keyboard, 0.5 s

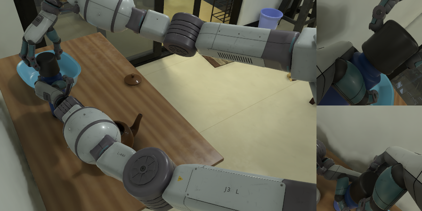R -384 582 832, 0 100 0, -72 0 -70, 65, tips 22 17 153, 34 102 155, 9 102 154. L -387 698 873, 0 25 97, 100 0 0, 27, tips 22 -24 152, 30 -79 153, 5 -64 153. Camera 1549, 2 69 72, 100 -4 0

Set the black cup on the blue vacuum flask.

R> f12 x15 L> x15 thumb -1 -1 0
